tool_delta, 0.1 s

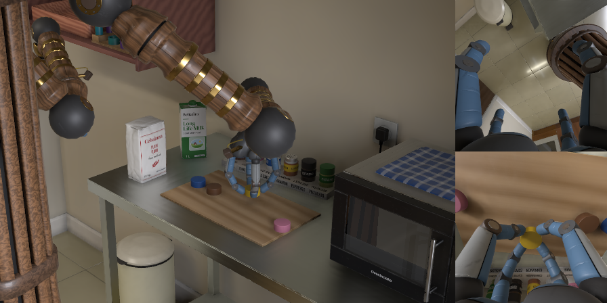R 70 937 1887, 0 100 0, -10 0 100, 37, tips 0 -28 177, 28 -1 177, 1 28 177, -28 1 177. L -514 825 2088, 0 100 0, 86 0 -52, 195, tips 0 110 179, 110 0 179, 0 -110 179, -110 0 179. Camera 988, 0 40 92, 100 0 0

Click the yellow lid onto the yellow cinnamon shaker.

R471531479500500500485t500519490i471501483m499472484r529500483 L500500500500500500500
